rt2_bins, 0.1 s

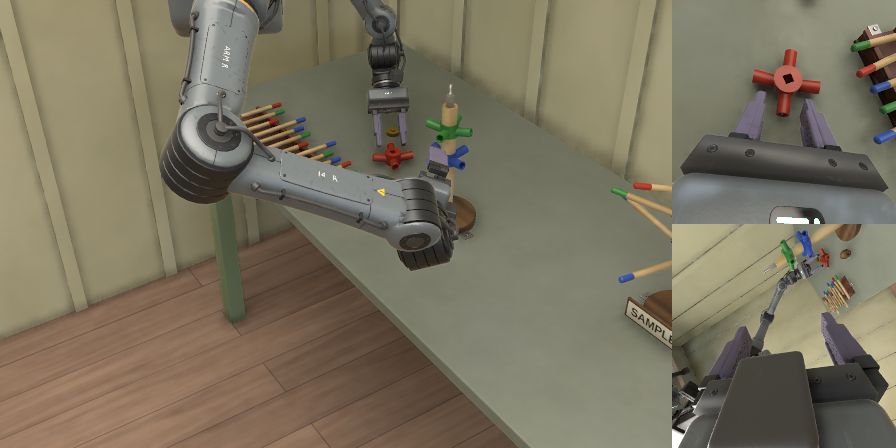R 309 -307 331, 11 98 -18, -33 -13 -93, 94. L 298 315 32, 4 -70 -72, -100 -5 0, 46. Base. Camera 167 -1527 1156, 0 80 -59, 100 -2 -3

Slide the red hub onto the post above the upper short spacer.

0 128 128 128 128 128 128 0 128 126 126 128 128 128 129 128 128 128
